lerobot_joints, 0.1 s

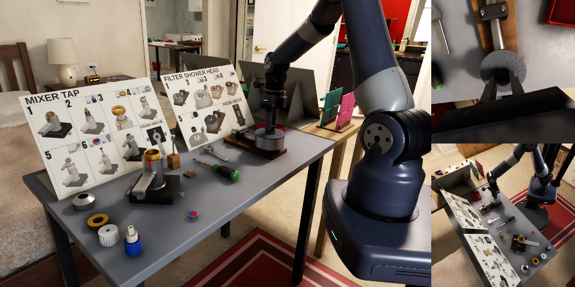R joints 59 37 88 1 55 150, 293 -392 908, 1 0 -100, -49 -87 -1, 29. Torso joints 480. Base. Camera 384 622 1271, 10 -91 -40, -99 -11 1
{"j1.pos": 59.5, "j2.pos": 37.4, "j3.pos": 87.5, "j4.pos": 0.5, "j5.pos": 54.9, "j6.pos": 149.7, "grip.pos": 26, "t1.pos": 480.1, "forward.pos": 0.0, "left.pos": 0.0, "turn_left.pos": 0.0}

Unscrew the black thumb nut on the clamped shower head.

{"j1.pos": 59.7, "j2.pos": 37.6, "j3.pos": 87.4, "j4.pos": 0.6, "j5.pos": 55.0, "j6.pos": 143.0, "grip.pos": 18, "t1.pos": 480.1, "forward.pos": 0.0, "left.pos": 0.0, "turn_left.pos": 0.0}
